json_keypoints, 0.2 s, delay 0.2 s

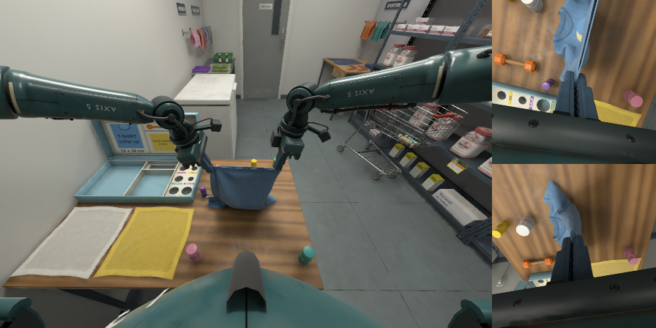R 491 -100 265, 1 14 -99, -100 -3 -2, 2. L 491 116 253, 14 -29 -95, -99 0 -14, 3. Base. Head 0 42. Camera 113 0 609, 74 0 -67, 0 -100 0
{"right": {"points": [489.2, -117.4, 383.6, 501.9, -99.9, 265.0, 479.7, -100.7, 264.6]}, "left": {"points": [474.1, 151.3, 366.5, 479.3, 116.0, 251.4, 502.0, 115.9, 254.7]}, "base": [0.0, 0.0, 0.000], "head": [0.002, 0.732]}

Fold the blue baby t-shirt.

{"right": {"points": [443.8, -117.7, 339.7, 455.2, -99.2, 221.2, 435.4, -101.2, 220.7]}, "left": {"points": [430.4, 150.8, 322.7, 434.1, 115.8, 207.3, 459.4, 115.8, 210.9]}, "base": [-0.2, 0.0, 0.000]}
